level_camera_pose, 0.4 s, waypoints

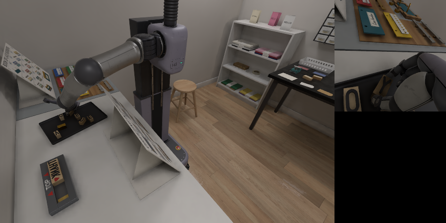R -529 591 699, -46 88 5, 11 0 99, 19, tips 13 17 104, 13 61 105, 6 37 60, -9 34 54. Base. Camera 1416, 3 63 78, 100 -4 0
R368648425454588505511500599019t500500500i500500500m500500500r500500500 B500500500

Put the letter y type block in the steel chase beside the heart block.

R368646425454588505511500599004t501512497i502488497m500500495r500500496
